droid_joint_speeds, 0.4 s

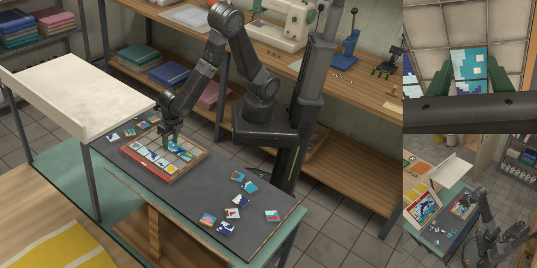R joints -39 44 98 0 39 -103, 450 228 42, 0 0 -100, -63 -78 0, 48. Torso joints 452. Base. Camera 359 1421 1081, -2 -77 -63, -100 -2 6

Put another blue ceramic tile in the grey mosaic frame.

[0.00, -0.06, 0.00, 0.00, 0.07, 0.01, 0.44, 0.000, 0.000, 0.000, 0.000]
